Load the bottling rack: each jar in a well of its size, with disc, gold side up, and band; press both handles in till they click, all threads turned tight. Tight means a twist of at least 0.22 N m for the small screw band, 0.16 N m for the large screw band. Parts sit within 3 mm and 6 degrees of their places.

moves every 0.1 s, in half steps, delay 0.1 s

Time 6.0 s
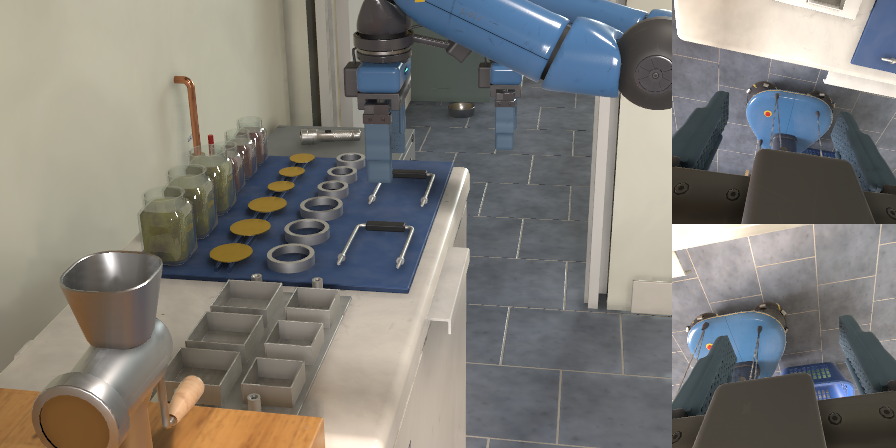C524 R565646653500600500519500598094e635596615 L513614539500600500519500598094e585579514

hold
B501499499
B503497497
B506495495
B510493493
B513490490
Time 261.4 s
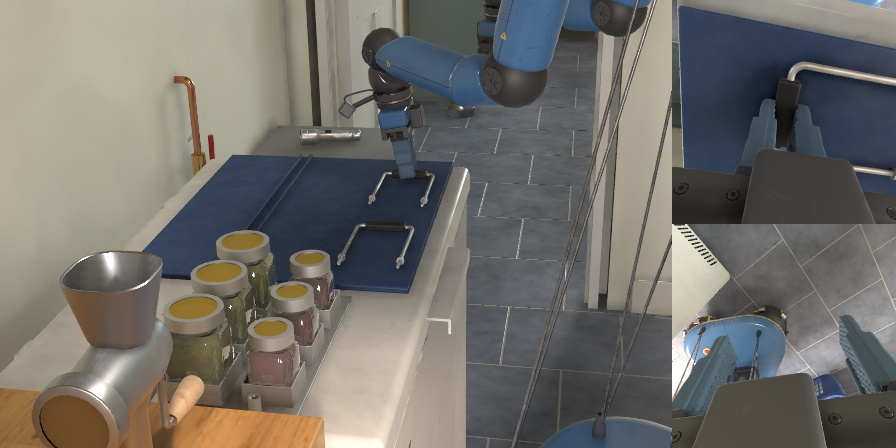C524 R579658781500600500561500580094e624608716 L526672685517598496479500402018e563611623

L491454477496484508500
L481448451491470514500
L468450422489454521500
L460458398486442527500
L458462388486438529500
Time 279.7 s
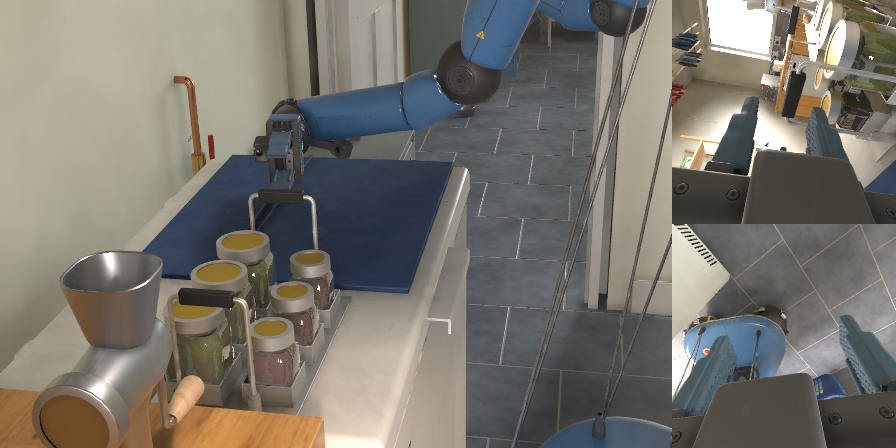C524 R578658781500600500561500580094e624608716 L475633591494500400500600500052e546607618

L491468554500528500535
L492476540500522500500
L495486522498512500500
L498494508
L498500502500502500500
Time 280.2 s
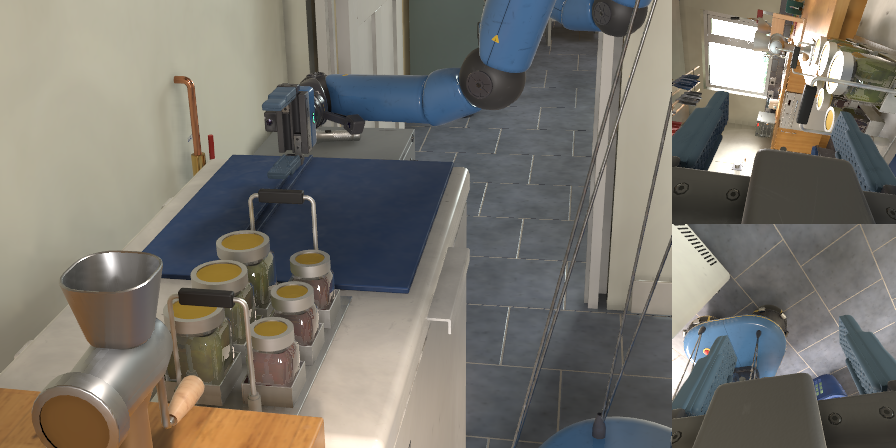C524 R579658781500600500561500580094e624608716 L473626602475500403500600500094e554610618

hold
hold
hold
hold
hold
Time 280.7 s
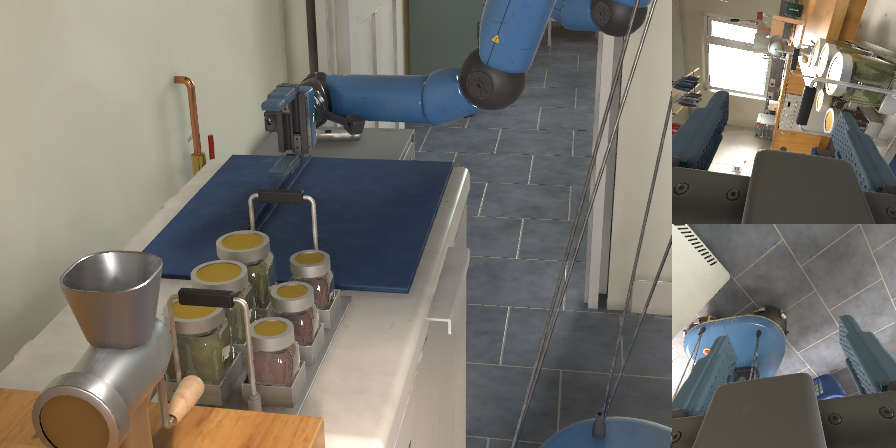C524 R579658781500600500561500580094e624608716 L473626602474500403500600500094e555610618

hold
hold
hold
hold
hold
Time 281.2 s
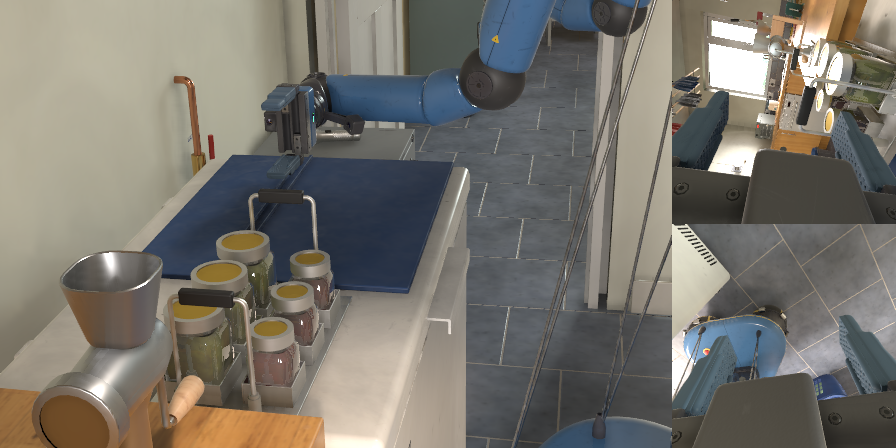C524 R579658781500600500561500580094e624608716 L473626602474500403500600500094e555610618

done
